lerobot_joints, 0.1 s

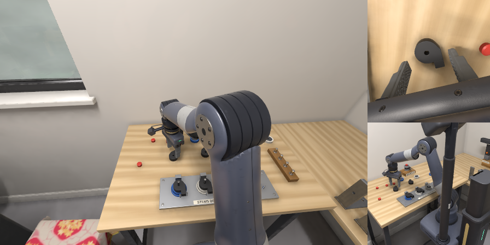R joints -19 31 81 0 68 -100, 498 153 52, 0 0 -100, 87 48 0, 63. Torso joints 366. Base. Camera 27 146 584, 78 -7 -62, -9 -100 0
{"j1.pos": -19.2, "j2.pos": 31.1, "j3.pos": 80.6, "j4.pos": -0.1, "j5.pos": 68.3, "j6.pos": -99.7, "grip.pos": 57, "t1.pos": 365.5, "forward.pos": 0.0, "left.pos": 0.0, "turn_left.pos": 0.0}

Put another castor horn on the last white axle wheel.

{"j1.pos": -19.2, "j2.pos": 31.2, "j3.pos": 81.0, "j4.pos": -0.1, "j5.pos": 67.9, "j6.pos": -99.7, "grip.pos": 57, "t1.pos": 365.5, "forward.pos": 0.0, "left.pos": 0.0, "turn_left.pos": 0.0}
